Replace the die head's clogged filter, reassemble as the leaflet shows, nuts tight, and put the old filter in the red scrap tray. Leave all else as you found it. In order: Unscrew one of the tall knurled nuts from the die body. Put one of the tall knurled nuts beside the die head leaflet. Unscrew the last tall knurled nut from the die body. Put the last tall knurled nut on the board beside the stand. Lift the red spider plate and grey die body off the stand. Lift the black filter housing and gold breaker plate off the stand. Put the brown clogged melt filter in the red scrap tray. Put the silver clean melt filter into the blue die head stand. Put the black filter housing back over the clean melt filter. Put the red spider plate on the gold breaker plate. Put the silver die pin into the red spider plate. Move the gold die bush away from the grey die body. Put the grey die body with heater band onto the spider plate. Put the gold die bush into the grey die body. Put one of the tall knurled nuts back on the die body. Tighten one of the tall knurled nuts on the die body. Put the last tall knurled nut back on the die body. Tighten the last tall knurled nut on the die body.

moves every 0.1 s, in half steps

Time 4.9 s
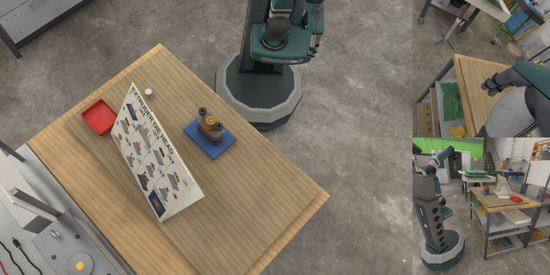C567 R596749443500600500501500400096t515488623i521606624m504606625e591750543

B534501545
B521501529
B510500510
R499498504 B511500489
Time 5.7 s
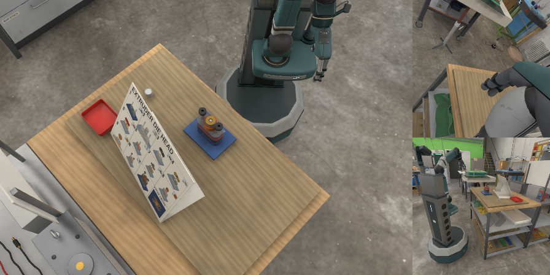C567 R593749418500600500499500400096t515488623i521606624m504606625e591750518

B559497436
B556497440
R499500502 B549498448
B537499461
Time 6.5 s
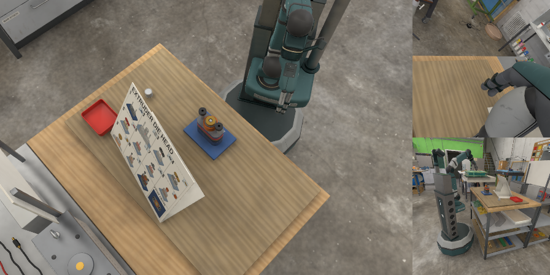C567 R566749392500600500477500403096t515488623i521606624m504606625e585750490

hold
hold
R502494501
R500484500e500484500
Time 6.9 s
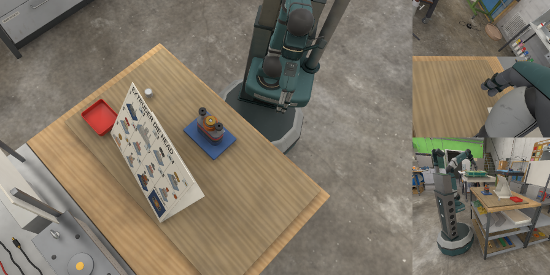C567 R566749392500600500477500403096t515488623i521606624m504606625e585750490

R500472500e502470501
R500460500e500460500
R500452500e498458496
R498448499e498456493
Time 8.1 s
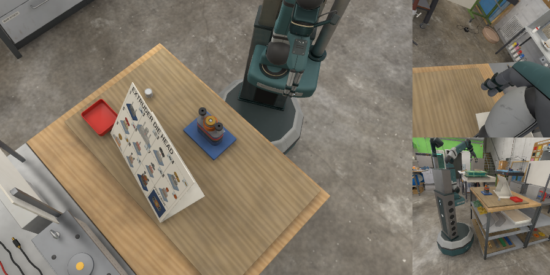C567 R566722392500600500477500403096t515488623i521606624m504606625e585724489

R500458500e502458501
R500458500e502458501
R500458500e500458500
R500460500e502458501
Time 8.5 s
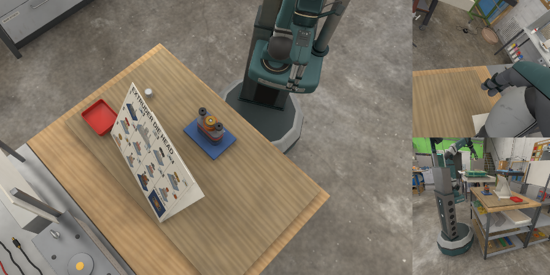C567 R566713392500600500477500403096t515488623i521606624m504606625e585715489

R500466500e502458507
R499478502e502466510
hold
hold
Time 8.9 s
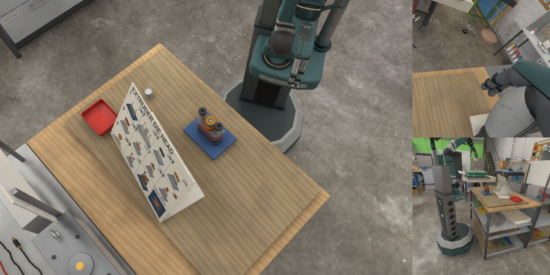C567 R566708392500600500477500403096t515488623i521606624m504606625e585708490

hold
hold
R500498500
R498500499t500505501i500495501m500494500
R487514497500504500500t500512501i500488501m500488500
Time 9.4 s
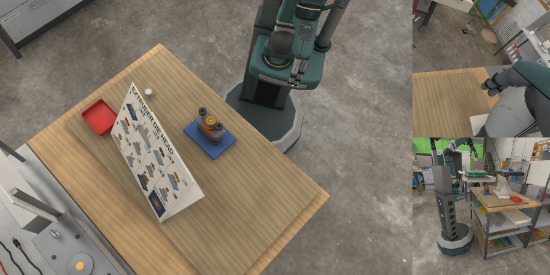C567 R566708392500600500477500403096t515489623i521604625m504605625e585709490

R472530492500508500500i500486501m500488500
R454550489500512500500t500511500i500490500m500489500
R440566487500516500500t500512501i500494501m500496500
R428574488500520500500t500504500i500498500m500496500
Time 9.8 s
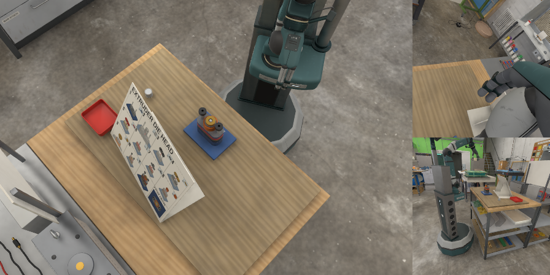C567 R557718389500600500469501405072t515503624i521590626m504592625e587709492

R423576492499520502500t500514500i500491500m500495500
R420576495499520502500t501526497i500482499m500490499
R419574499499520502500t500497500i500502500m500499500
R418574503500520500500m500503500
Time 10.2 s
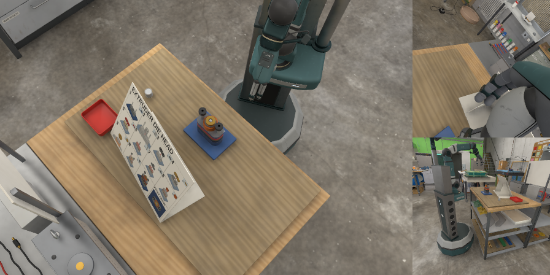C567 R542734387500600500455500411044t516522624i521578626m504584625e588709491

R417574508502520501500
R417574510500518503500i500504499m500502500
R417574513499518502500
R420574516499520502500
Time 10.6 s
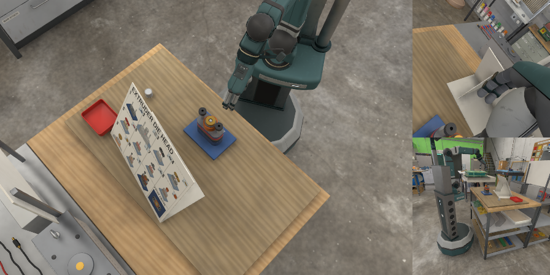C567 R526750389500600500443500418069t515505625i521589625m504589625e588708487

R421576519500518500500
R424576521502518501500
R424578524499518502500
R428580525499516502500
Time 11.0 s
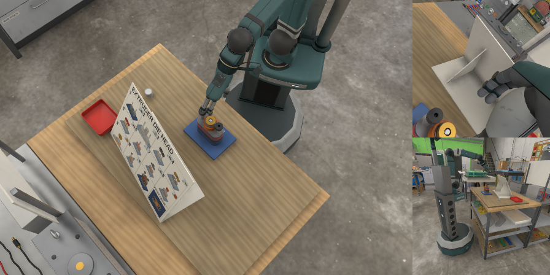C567 R510766392501600500433500426070t515505625i521589625m504589625e586708482

R434584525500514503500
R445588524502512501500
R458588522500510500500
R474572515
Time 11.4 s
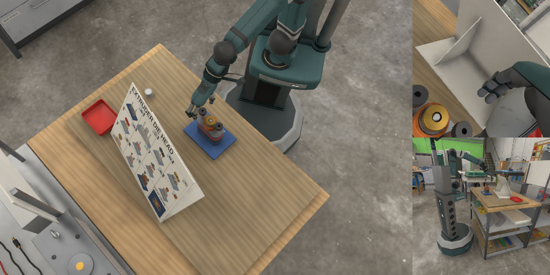C567 R499784397501600500426501433070t515505625i521589625m504589625e580708477

R488550508
R496526505499500502500
hold
R499500502500500500500
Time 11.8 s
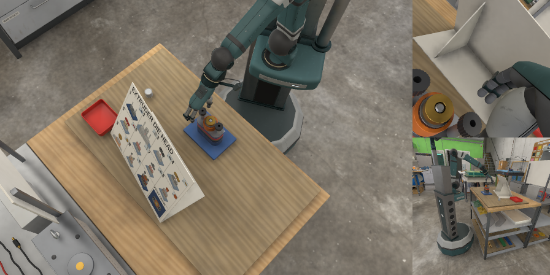C567 R498791397500600500426500433070t515505625i521589625m504589625e578708475

hold
R494500500
R473502498500504500500
R450504494500508500500
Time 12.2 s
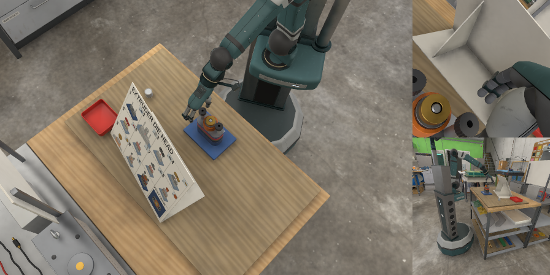C567 R496791397500600500425500434070t515505625i521589625m504589625e577708474

R446504483
R460500473t500502500
R482500463499496502500t502506500
R502500457499492502500t505507500
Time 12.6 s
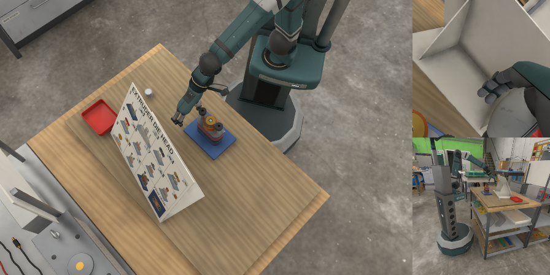C567 R487791392500600500424500435073t509501624i521589625m504589625e570709468

R525500468500492500500t508506501
R538500483500492500500t510502501
R542500507t508498501
R536500526t506493500
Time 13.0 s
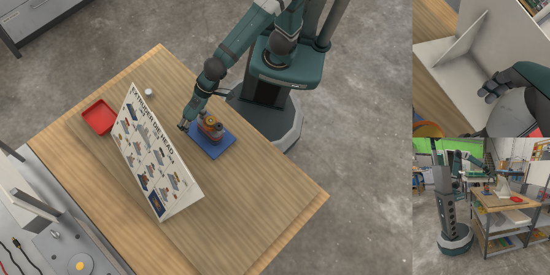C567 R493791388500600500428500431061t518514625i521589625m504589625e572709468

R520502538500504500500t502490500
R500502543500508500500t497488500
R478500534500510500500t493490499
R463500518500508500500t491494499
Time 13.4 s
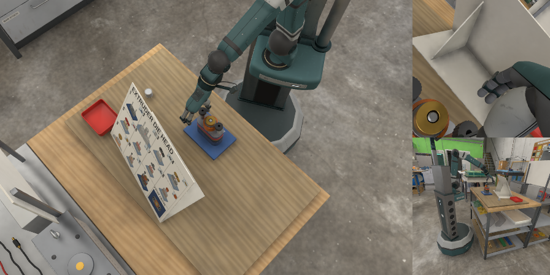C567 R494791396500600500425500434074t524500624i521589625m504589625e575708472

R459500496t490499500
R464500477t491504500
R482500463500496500500t495507500
R502500457500492500500t500509501
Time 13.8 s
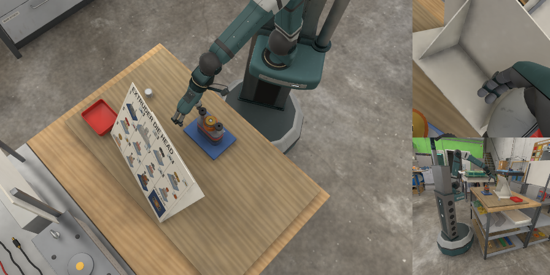C567 R487792392501600500424501435075t508499623i521589625m504589625e570709468

R523498467499492502500t504507501
R538500480499492502500t509504501
R543500505t511499501
R539502525t512493501
